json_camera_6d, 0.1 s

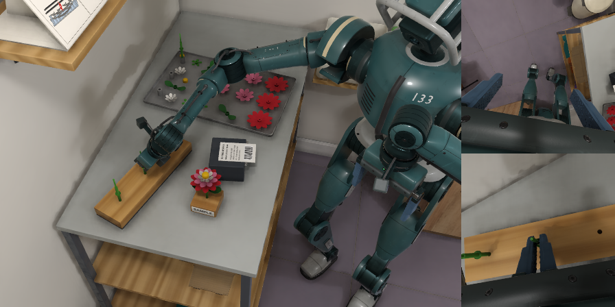R -263 23 1417, -48 30 82, 53 -65 55, 7. L 310 89 969, 0 65 76, -69 -55 47, 110. Base. Camera 1197, 0 -65 -76
{"right": {"position": [-0.263, 0.023, 1.417], "rotation": [-0.704, -0.694, -0.153, 0.525, -0.653, 0.546], "gripper": 0.007}, "left": {"position": [0.310, 0.089, 0.969], "rotation": [-0.728, 0.523, -0.444, -0.686, -0.553, 0.473], "gripper": 0.110}, "base": [0.000, 0.000, 0.000]}

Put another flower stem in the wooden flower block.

{"right": {"position": [-0.262, 0.027, 1.422], "rotation": [-0.705, -0.693, -0.151, 0.525, -0.653, 0.546], "gripper": 0.000}, "left": {"position": [0.310, 0.089, 0.969], "rotation": [-0.728, 0.523, -0.444, -0.686, -0.553, 0.473], "gripper": 0.110}, "base": [0.000, 0.000, 0.000]}
